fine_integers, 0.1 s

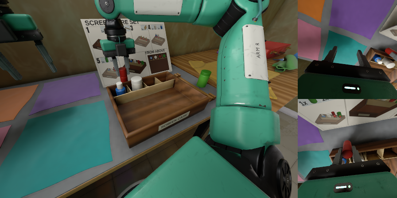R 509 -190 93, -1 0 -100, -13 -99 0, 31. L 520 55 159, -1 0 -100, 3 -100 -1, 66. Base. Head -36 40. Camera 123 -50 279, 62 -44 -65, -58 -81 0
50897,-19010,9310,-31306,2095,106,3076,51976,5487,15913,-31362,-499,221,6601,0,0,0,-6200,7002

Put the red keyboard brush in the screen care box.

50334,-20292,13145,-31328,2083,87,2292,51971,5525,15914,-31369,-499,216,6601,-1,12,3,-6196,7002
